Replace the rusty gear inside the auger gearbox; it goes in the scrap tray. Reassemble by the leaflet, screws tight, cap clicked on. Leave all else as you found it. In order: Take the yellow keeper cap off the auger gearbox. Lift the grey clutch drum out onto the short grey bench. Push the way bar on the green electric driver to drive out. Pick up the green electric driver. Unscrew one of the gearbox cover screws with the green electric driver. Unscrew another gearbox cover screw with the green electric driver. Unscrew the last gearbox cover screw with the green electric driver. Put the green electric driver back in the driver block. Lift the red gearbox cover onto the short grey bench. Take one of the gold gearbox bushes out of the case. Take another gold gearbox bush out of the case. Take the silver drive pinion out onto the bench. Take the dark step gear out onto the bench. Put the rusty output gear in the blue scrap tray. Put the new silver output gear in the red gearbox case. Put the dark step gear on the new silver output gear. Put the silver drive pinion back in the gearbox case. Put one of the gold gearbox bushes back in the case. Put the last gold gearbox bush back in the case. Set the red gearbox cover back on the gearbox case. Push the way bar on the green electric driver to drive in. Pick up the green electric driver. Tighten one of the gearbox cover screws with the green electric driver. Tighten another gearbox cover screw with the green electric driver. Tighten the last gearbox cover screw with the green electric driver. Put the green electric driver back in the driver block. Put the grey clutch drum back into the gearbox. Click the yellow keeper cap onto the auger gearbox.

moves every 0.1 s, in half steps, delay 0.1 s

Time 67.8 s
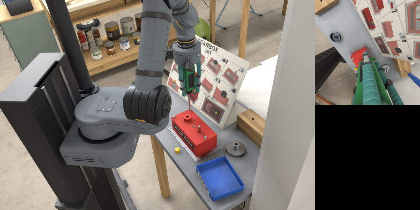C540 R513666471501600501574498568047e496554429

hold
hold
hold
hold
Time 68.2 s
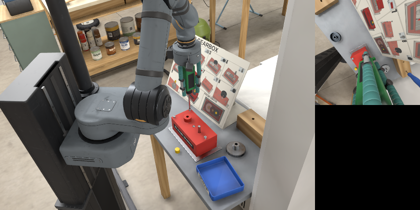C540 R513666471501600501574498568047e496554429

R500498500
R502484500
R510468497
R524458493
